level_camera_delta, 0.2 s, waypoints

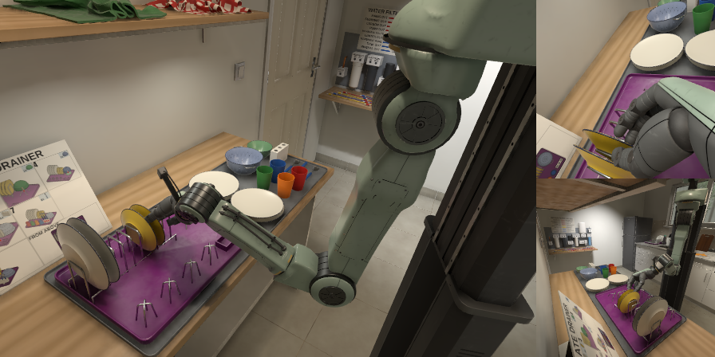R -263 583 714, -79 60 8, 31 29 91, 13, tips 20 41 148, 31 73 150, 9 73 150, -13 48 78. Base. Camera 726, 5 52 85, 100 -9 0

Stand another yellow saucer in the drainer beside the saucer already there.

R505492497500500500505t500494501i500499500m501500500r500500501 B500500500
